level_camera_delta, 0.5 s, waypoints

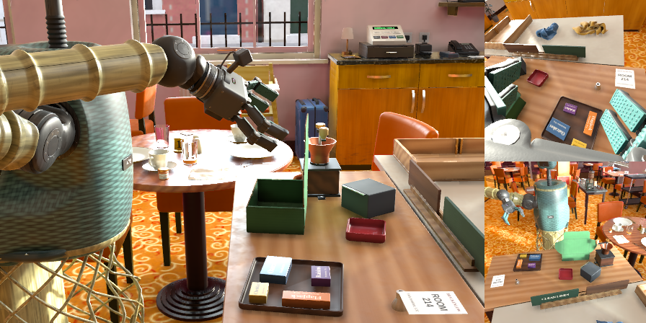R 58 233 1035, 79 53 31, 9 40 -91, 112. Base. Camera 1408, -1 29 96, 100 2 0

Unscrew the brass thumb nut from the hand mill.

R501499500 B486500540
